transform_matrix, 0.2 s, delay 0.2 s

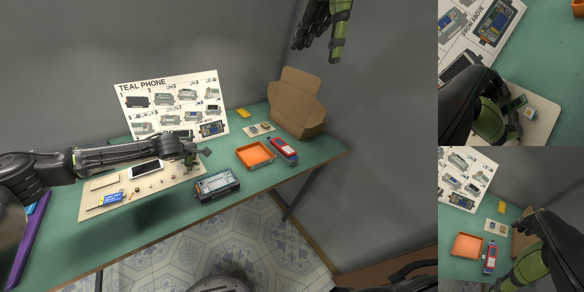R 421 -256 419, 0 0 -100, 100 0 0, 96, tips 15 -12 123, 21 106 124, 4 106 125, -13 107 122, -28 104 102. L 537 22 3, 3 -1 -100, -95 30 -3, 12, tips 17 -28 107, 18 -65 108, 6 -44 75, -10 -40 66, -22 -39 59. Base. Head -10 42. Camera 105 -15 482, 73 -12 -67, -17 -99 0
right matrix: 0.000 1.000 -0.002 0.421 1.000 0.000 0.002 -0.256 0.002 -0.002 -1.000 0.419; gripper: 0.096; thumb: 0.015 -0.012 0.123; index: 0.021 0.106 0.124; middle: 0.004 0.106 0.125; ring: -0.013 0.107 0.122; little: -0.028 0.104 0.102
left matrix: -0.296 -0.955 0.030 0.537 -0.955 0.296 -0.015 0.022 0.005 -0.033 -0.999 0.003; gripper: 0.012; thumb: 0.017 -0.028 0.107; index: 0.018 -0.065 0.108; middle: 0.006 -0.044 0.075; ring: -0.010 -0.040 0.066; little: -0.022 -0.039 0.059
base: 0.000 0.000 0.000
head: -0.166 0.736

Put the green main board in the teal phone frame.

right matrix: 0.000 1.000 -0.002 0.421 1.000 0.000 0.001 -0.256 0.001 -0.002 -1.000 0.419
left matrix: -0.296 -0.955 0.030 0.537 -0.955 0.295 -0.015 0.021 0.005 -0.033 -0.999 0.001; thumb: 0.017 -0.027 0.107; index: 0.017 -0.066 0.108; middle: 0.006 -0.043 0.075; ring: -0.010 -0.041 0.066; little: -0.021 -0.039 0.059
